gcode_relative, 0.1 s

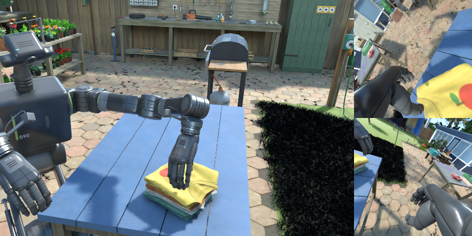R 612 -88 211, 0 18 -98, 96 28 5, 36, tips 15 22 124, 21 72 125, 4 72 125, -12 73 121, -27 74 109. L 669 315 157, 8 17 -98, -38 92 13, 70, tips 15 -4 124, 21 -89 125, 4 -89 125, -13 -90 122, -28 -91 108. Base. Camera 1277 -154 708, -74 53 -42, 58 82 2

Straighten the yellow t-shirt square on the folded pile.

T1 G91 G1 X0.0 Y0.0 Z0.0 A0.0 B0.0 C0.0 S35.9
T2 G91 G1 X2.2 Y-1.7 Z-8.7 A0.1 B1.0 C-0.2 S70.5
